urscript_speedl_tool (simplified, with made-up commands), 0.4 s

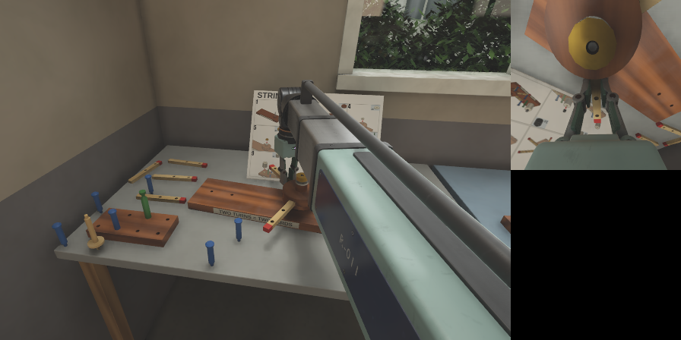R 94 419 693, 0 100 0, -91 0 -42, 15. Base. Camera 494, 0 49 87, 100 0 0

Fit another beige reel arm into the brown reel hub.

speedl(in_tool([0.002, 0.000, 0.000, 0.00, 0.00, 0.00]), a=5)
rq_move(183)
set_base([0.000, 0.000, 0.000])
